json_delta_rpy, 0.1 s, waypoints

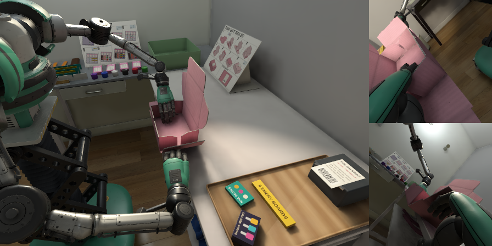R 443 -227 802, 19 73 -65, 3 66 75, 53, tips 15 13 124, 21 82 126, 4 79 125, -12 80 121, -27 83 109. L 481 139 777, 1 -3 -100, 11 99 -3, 96, tips 15 37 105, 21 -129 107, 4 -130 108, -13 -131 104, -30 -122 87. Base. Camera 364 -720 1346, 20 78 -59, 96 -27 -3

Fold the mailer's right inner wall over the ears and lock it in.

{"right": {"position": {"x": 13.8, "y": 24.2, "z": 27.6}, "rotation": {"roll": 1.0, "pitch": 1.0, "yaw": 0.3}, "grip": 0.29, "thumb": {"thumb_x": 1.0, "thumb_y": 18.7, "thumb_z": -2.6}, "index": {"index_x": 0.0, "index_y": -10.4, "index_z": -1.1}, "middle": {"middle_x": 0.0, "middle_y": -4.9, "middle_z": -1.0}, "ring": {"ring_x": 0.0, "ring_y": -0.5, "ring_z": 0.0}, "little": {"little_x": 0.0, "little_y": -0.9, "little_z": -0.3}}, "left": {"position": {"x": -2.5, "y": 3.0, "z": -17.4}, "rotation": {"roll": 1.3, "pitch": 1.4, "yaw": 0.0}, "thumb": {"thumb_x": 0.1, "thumb_y": -5.1, "thumb_z": 4.2}, "index": {"index_x": 0.7, "index_y": -0.9, "index_z": 0.9}, "middle": {"middle_x": -0.8, "middle_y": 7.3, "middle_z": 4.7}, "ring": {"ring_x": 0.1, "ring_y": -0.5, "ring_z": 0.4}, "little": {"little_x": 0.8, "little_y": -0.5, "little_z": -0.9}}, "base": {"forward": -0.3, "left": 0.0, "turn_left": 0.0}}
